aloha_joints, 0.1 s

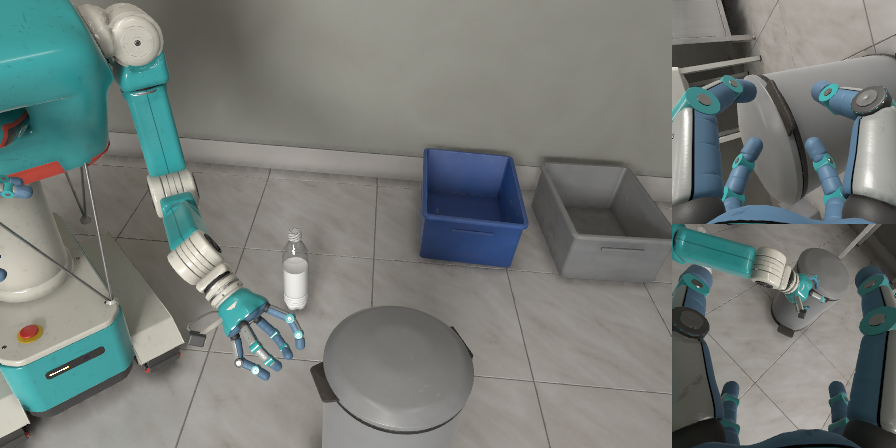R joints 60 31 -20 143 62 -85 119, 410 -23 645, 24 81 -53, 86 -43 -27, 126, tips 0 -73 123, 72 0 123, 0 72 123, -72 0 123. L joints 30 5 -8 103 -28 -54 81, 623 246 386, 85 18 -50, -19 -77 -61, 59, tips 0 37 123, 37 0 123, 0 -36 123, -36 0 123. Torso joints 40. Camera 1084 -46 1078, -60 51 -61, 63 78 3
[0.521, 0.089, -0.137, 1.794, -0.481, -0.943, 1.418, 0.47, 0.000, 0.037, 0.123, 0.037, 0.000, 0.123, 0.000, -0.036, 0.123, -0.036, 0.000, 0.123, 1.039, 0.550, -0.343, 2.491, 1.077, -1.478, 2.080, 1.00, 0.000, -0.073, 0.123, 0.072, 0.000, 0.123, 0.000, 0.072, 0.123, -0.072, 0.000, 0.123, 0.040]

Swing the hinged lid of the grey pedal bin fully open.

[0.581, 0.091, -0.108, 1.663, -0.491, -0.875, 1.450, 0.47, 0.000, 0.037, 0.123, 0.036, 0.000, 0.123, 0.000, -0.036, 0.123, -0.036, 0.000, 0.123, 1.039, 0.550, -0.343, 2.491, 1.077, -1.478, 2.080, 1.00, 0.000, -0.073, 0.123, 0.072, 0.000, 0.123, 0.000, 0.072, 0.123, -0.072, 0.000, 0.123, 0.040]
